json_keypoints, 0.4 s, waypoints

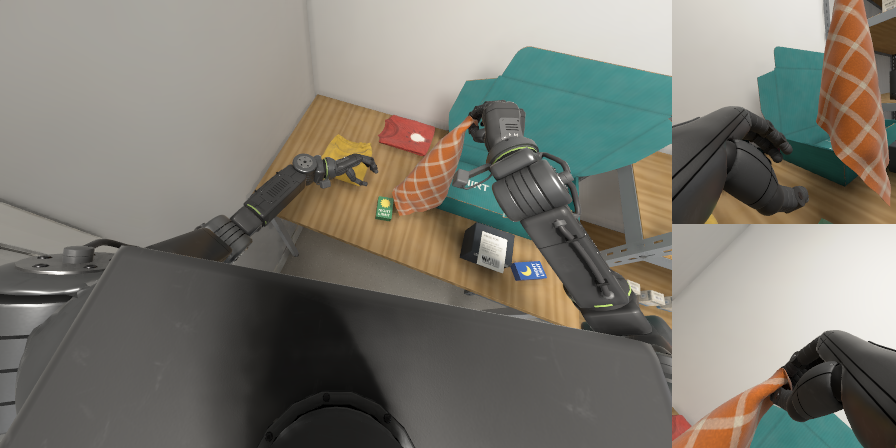R 518 -192 1209, 70 9 -71, 70 9 71, 0, tips 13 38 102, 17 48 105, 4 45 104, -11 42 102, -23 44 92. L 536 -17 967, -7 -78 -62, -73 46 -50, 35, tips 12 -16 104, 18 -63 105, 3 -63 105, -11 -64 102, -23 -65 92. Base. Camera 112 10 1538, 40 7 -91, 18 -98 0
{"right": {"points": [434.2, -202.9, 1294.2, 511.4, -193.0, 1202.3, 525.4, -191.2, 1216.5], "thumb": [13.3, 37.9, 102.2], "index": [17.2, 48.3, 105.4], "middle": [3.5, 44.7, 104.1], "ring": [-10.7, 41.9, 102.2], "little": [-23.5, 43.9, 91.5]}, "left": {"points": [544.4, 76.4, 1041.5, 516.0, -4.6, 953.3, 556.1, -29.9, 980.5], "thumb": [12.0, -15.8, 104.4], "index": [17.7, -63.0, 105.4], "middle": [3.1, -63.0, 105.4], "ring": [-11.0, -63.8, 102.5], "little": [-23.4, -65.1, 91.9]}, "base": [0.0, 0.0, 0.000]}

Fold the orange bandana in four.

{"right": {"points": [434.6, -202.4, 1298.3, 513.1, -191.5, 1207.7, 526.9, -189.7, 1222.1], "thumb": [14.8, 51.3, 96.1], "index": [16.7, 36.5, 100.5], "middle": [3.7, 42.1, 102.9], "ring": [-10.7, 41.8, 102.2]}, "left": {"points": [543.2, 77.1, 1039.5, 513.8, -4.8, 952.4, 554.1, -30.2, 980.1], "thumb": [12.2, -15.4, 104.4], "index": [17.6, -62.6, 105.3], "middle": [3.1, -63.5, 105.4], "ring": [-10.9, -64.0, 102.5], "little": [-23.3, -65.7, 91.9]}}
